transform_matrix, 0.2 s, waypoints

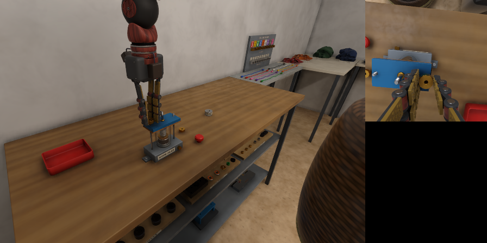R 524 359 155, 1 0 -100, -39 92 0, 24. Camera 52 501 409, 77 -42 -49, -47 -88 1
matrix: -0.920 -0.391 0.006 0.524 -0.391 0.920 0.003 0.359 -0.006 0.001 -1.000 0.155; gripper: 0.024

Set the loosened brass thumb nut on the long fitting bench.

matrix: -0.920 -0.392 0.005 0.524 -0.392 0.920 0.002 0.359 -0.006 0.000 -1.000 0.155; gripper: 0.010
